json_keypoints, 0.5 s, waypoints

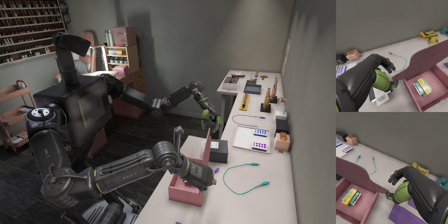R 637 -165 226, -9 46 -88, 100 4 -8, 28, tips 15 26 124, 24 68 125, 6 68 125, -10 40 66, -21 39 60. L 627 162 230, -9 -44 -89, -100 7 7, 28, tips 15 -25 124, 24 -69 125, 6 -68 125, -10 -40 66, -22 -39 59. Base. Camera 713 -700 774, -29 84 -46, 95 30 -5
{"right": {"points": [647.3, -220.6, 331.6, 613.0, -166.1, 227.6, 660.5, -164.4, 223.7], "thumb": [15.0, 25.6, 124.4], "index": [23.8, 68.1, 125.1], "middle": [6.5, 68.3, 125.4], "ring": [-10.1, 40.1, 66.1], "little": [-21.0, 38.9, 59.7]}, "left": {"points": [637.9, 215.3, 336.6, 603.0, 163.7, 231.2, 650.8, 160.4, 228.0], "thumb": [14.9, -25.4, 124.4], "index": [23.6, -68.7, 125.3], "middle": [6.1, -68.2, 125.2], "ring": [-9.8, -40.2, 65.9], "little": [-21.6, -39.0, 59.1]}, "base": [0.0, 0.0, 0.000]}

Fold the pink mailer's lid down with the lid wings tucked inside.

{"right": {"points": [646.9, -216.1, 331.6, 612.6, -161.5, 227.6, 660.2, -159.8, 223.8], "thumb": [15.0, 26.5, 123.9], "index": [23.8, 68.1, 125.4], "middle": [6.6, 68.3, 125.4], "ring": [-10.2, 39.8, 66.8], "little": [-21.1, 39.0, 60.0]}, "left": {"points": [647.2, 222.3, 332.1, 612.8, 167.6, 228.1, 660.7, 165.7, 224.4], "thumb": [15.0, -26.3, 124.0], "index": [24.1, -68.6, 125.4], "ring": [-9.9, -40.5, 65.8], "little": [-21.4, -38.9, 59.0]}}
